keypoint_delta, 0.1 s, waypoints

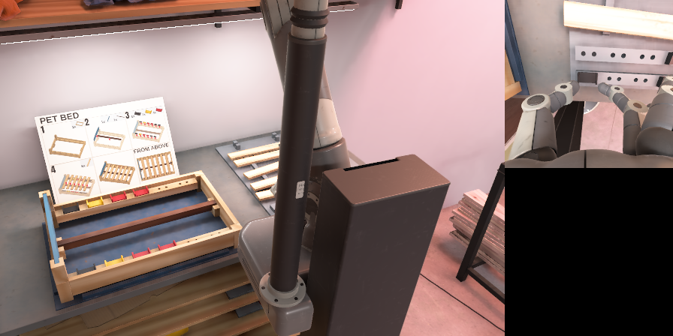R 149 831 1121, -7 99 10, 90 2 44, 33, tips 0 -29 176, 30 125 157, 0 27 178, -30 122 160. Base. Camera 919, 2 54 84, 100 -3 0

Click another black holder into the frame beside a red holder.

R501502501496500498504500502t500499500i500500500m500501500r500504496 B500500499
